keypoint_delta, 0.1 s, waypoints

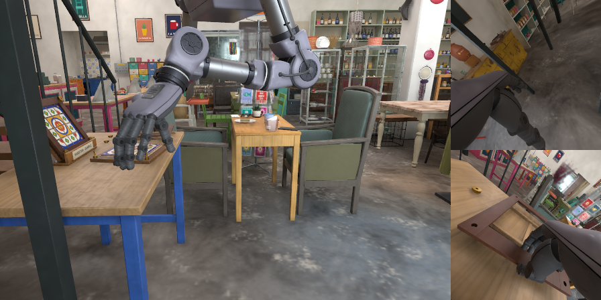R -441 339 1538, -1 100 9, -8 -9 99, 28, tips 14 26 124, 22 69 125, 5 69 125, -12 41 59, -27 38 55. L -154 157 540, 0 100 0, 63 0 78, 96, tips 15 12 123, 26 -105 124, 5 -106 125, -16 -106 122, -40 -102 103. Base. Camera 1162, 0 27 96, 100 1 0

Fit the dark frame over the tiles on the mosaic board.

R500470461499498512501502484t505535485i498479493m500481492r500501498l500500500 L499501500501500498499498499i500500500m500500500 B500500499
